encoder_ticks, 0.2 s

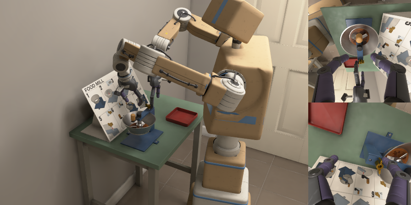R joints 112 12 -119 100 -62 16 87, 389 -147 167, 1 0 -100, 1 100 0, 102, tips 0 -59 146, 0 60 146. L joints 112 6 -112 70 -60 39 -32, 446 45 251, -9 -33 -94, 97 -26 0, 50, tips 0 34 146, 0 -33 147. Torso joints 565. Base. Camera 20 1304 964, 22 -85 -48, -97 -25 1
3321,2187,691,3182,1340,2227,3035,102,0,-59,146,0,60,146,3321,2113,773,2843,1367,2490,1683,50,0,34,146,0,-33,147,565,0,0,2048

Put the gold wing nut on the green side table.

3315,2160,697,3154,1336,2239,3037,100,0,-59,146,0,58,147,3320,2111,771,2841,1368,2491,1682,49,0,33,146,0,-33,147,565,0,0,2048
